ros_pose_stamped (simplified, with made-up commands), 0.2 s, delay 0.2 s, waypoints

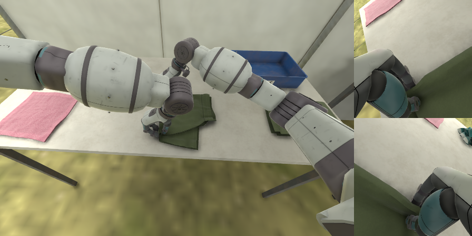R 758 -147 22, -6 -16 -99, 40 90 -17, 6, tips 22 48 151, 29 74 154, 6 74 153. L 563 -57 22, -5 -17 -98, -44 -88 17, 5, tips 23 -49 150, 30 -73 153, 6 -75 153. Base. Head -17 52. Camera 221 -22 537, 59 -18 -78, -29 -96 0
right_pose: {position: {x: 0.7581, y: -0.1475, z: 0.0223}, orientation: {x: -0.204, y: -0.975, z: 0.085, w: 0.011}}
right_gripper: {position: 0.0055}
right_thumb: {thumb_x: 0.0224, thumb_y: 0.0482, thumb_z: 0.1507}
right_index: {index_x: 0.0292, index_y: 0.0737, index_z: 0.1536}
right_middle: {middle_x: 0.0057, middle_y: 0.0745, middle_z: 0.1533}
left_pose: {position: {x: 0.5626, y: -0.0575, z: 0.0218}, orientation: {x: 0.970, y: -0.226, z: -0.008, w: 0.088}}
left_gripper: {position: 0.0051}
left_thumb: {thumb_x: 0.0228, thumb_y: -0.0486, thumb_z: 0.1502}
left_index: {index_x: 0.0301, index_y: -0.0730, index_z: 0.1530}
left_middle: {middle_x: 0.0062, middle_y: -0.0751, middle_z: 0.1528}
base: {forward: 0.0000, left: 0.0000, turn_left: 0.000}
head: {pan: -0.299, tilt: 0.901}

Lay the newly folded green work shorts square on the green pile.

right_pose: {position: {x: 0.7569, y: -0.1513, z: 0.0203}, orientation: {x: -0.203, y: -0.974, z: 0.096, w: 0.016}}
right_gripper: {position: 0.0000}
right_thumb: {thumb_x: 0.0234, thumb_y: 0.0642, thumb_z: 0.1447}
right_index: {index_x: 0.0293, index_y: 0.0597, index_z: 0.1486}
right_middle: {middle_x: 0.0067, middle_y: 0.0673, middle_z: 0.1514}
left_pose: {position: {x: 0.5615, y: -0.0613, z: 0.0198}, orientation: {x: 0.970, y: -0.226, z: -0.009, w: 0.087}}
left_gripper: {position: 0.0006}
left_thumb: {thumb_x: 0.0238, thumb_y: -0.0631, thumb_z: 0.1451}
left_index: {index_x: 0.0295, index_y: -0.0605, index_z: 0.1490}
left_middle: {middle_x: 0.0060, middle_y: -0.0697, middle_z: 0.1510}
base: {forward: 0.0001, left: 0.0003, turn_left: 0.000}
